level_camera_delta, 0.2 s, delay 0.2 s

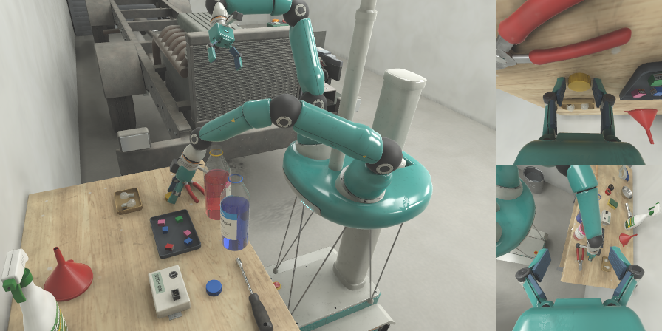R -60 351 1103, 18 65 -74, -75 -39 -53, 96. L -237 740 922, -45 89 -9, 20 0 -98, 47. Camera 759, 2 56 83, 100 -3 0

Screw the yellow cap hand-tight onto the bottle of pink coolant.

R498504499501501499500 L500496500500499500483
